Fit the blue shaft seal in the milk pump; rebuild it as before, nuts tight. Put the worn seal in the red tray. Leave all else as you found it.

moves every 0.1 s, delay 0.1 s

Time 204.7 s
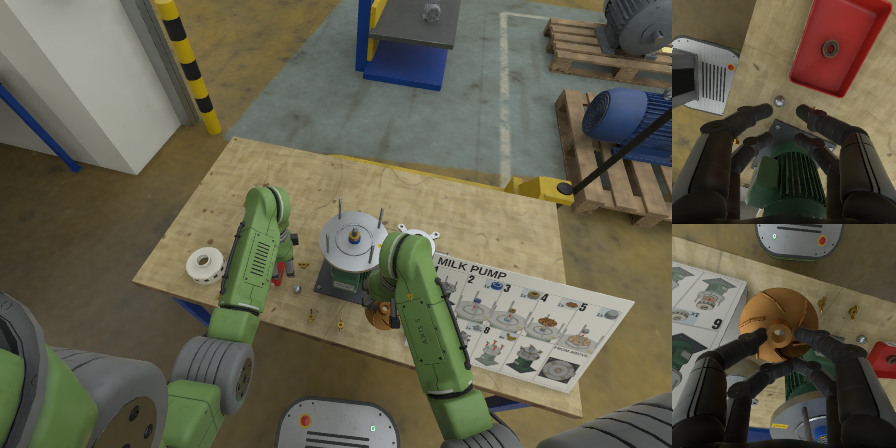C555 R527675321497600509400497499026t519477647i518519647m482514644r482502638e551631243 L466691346500600499488501599024t518520647i518480647m482481647r482520647e455628271 E506556

R493435516508495502500e495476516 L510545491501508500500e501510495
R490439524506492501500 L505535495502505499500
R485448536502488498500 L502519499
R481459545498486496500
R479471551494484495500
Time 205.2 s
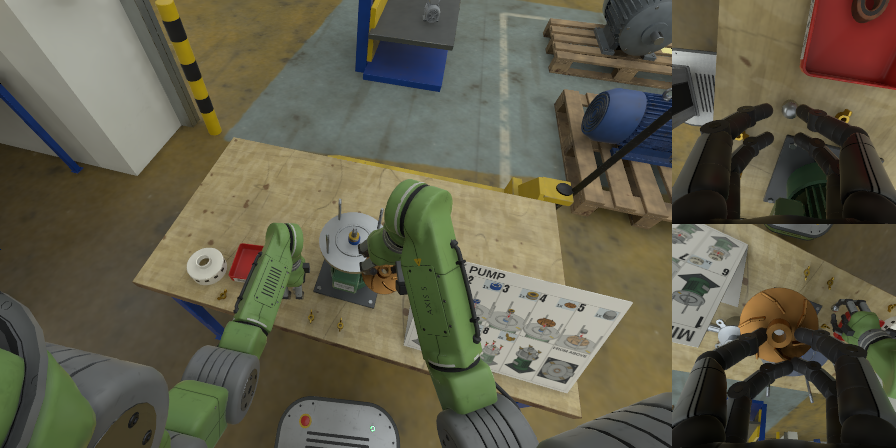C555 R522645332493598520401496485026t519477647i518519647m482514644r482502638e547619254 L470713343500600500501500600024t518520647i518480647m482481647r482520647e456634269 E506556

R478482552492483495500 L499500500500500500500
R479493551491483495500
R480503549492484496500 L500499499
R485517537494488498500
R491530521497493499500
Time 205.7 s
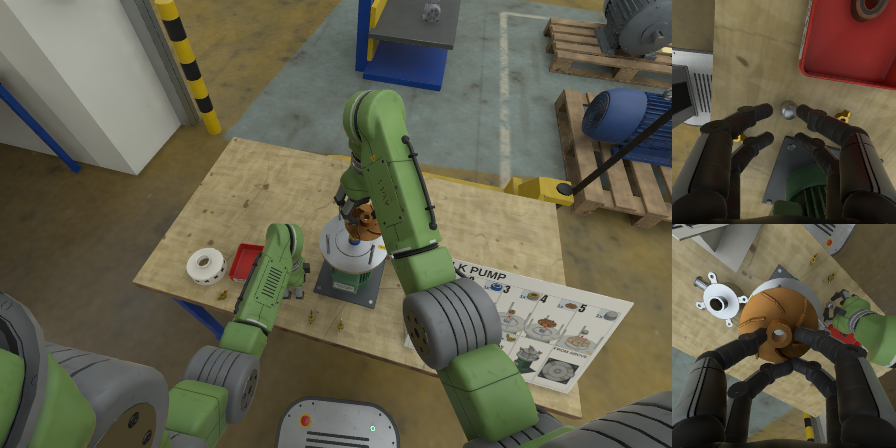C556 R513638355499600505408501460026t519477647i518519647m482514644r482502638e536601286 L470713343500600500501500600024t518520647i518480647m482481647r482520647e456634268 E506556

R497536508
R499532501501499500500
R501521498
R501509498
hold
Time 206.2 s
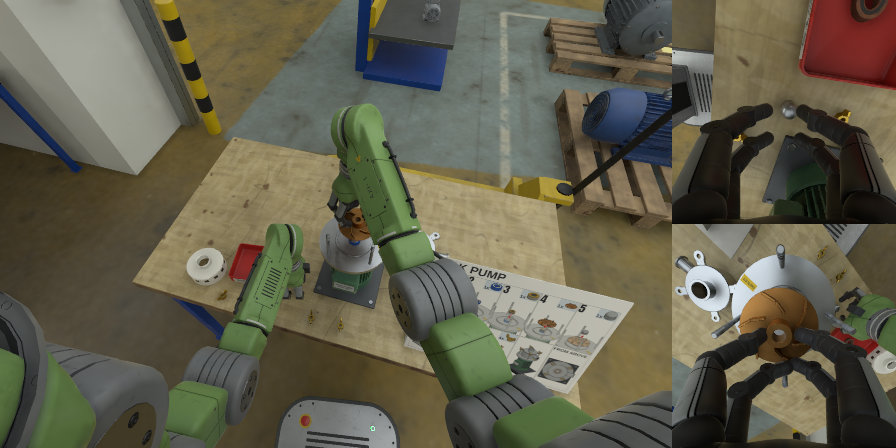C556 R509654364501600499413500451026t519477647i518519647m482514644r482502638e533606292 L470713343500600500501500600024t518520647i518480647m482481647r482520647e456634268 E506556

hold
hold
R500500499 L500500499500502500500
R499502498499500500500 L500502500500505500500
R498504498498500501500 L500503501500506500500
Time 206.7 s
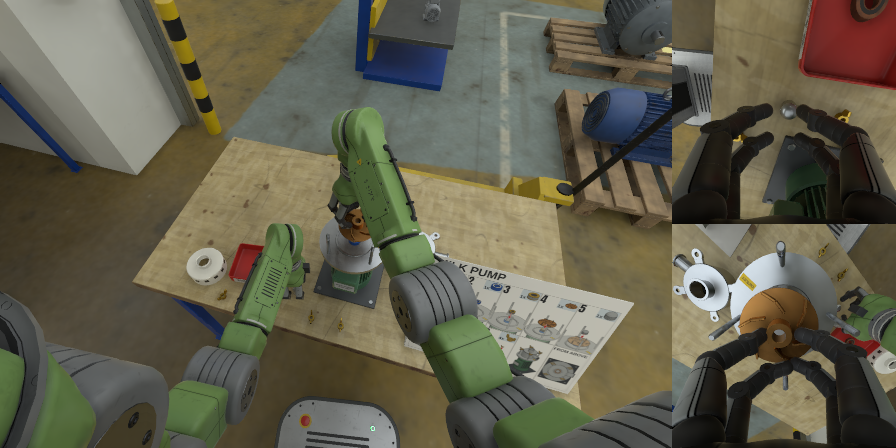C556 R509655364500600500413500451026t519477647i518519647m482514644r482502638e534607292 L470713343500600500502500600024t518520647i518480647m482481647r482520647e456634268 E506556

R497504498498500501500 L500504501500507500500
R498504499 L500504501501506500500
R499504499 L500504500501505500500
R500504498 L500503500500504500500
R501504498 L500503500500504500500
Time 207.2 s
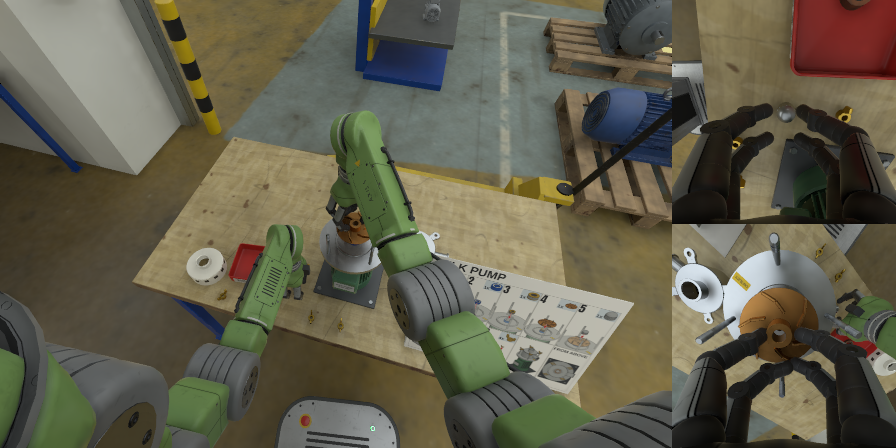C556 R508658364499600497413498451026t519477647i518519647m482514644r482502638e533608293 L470716343500600500513500599024t518520647i518480647m482481647r482520647e456634269 E506556

R501504498 L501503500500504500500
R501504499 L501504500500504500500
R500504499 L500504500500503500500
R500505499 L500505500500502500500
R500504499 L500505499
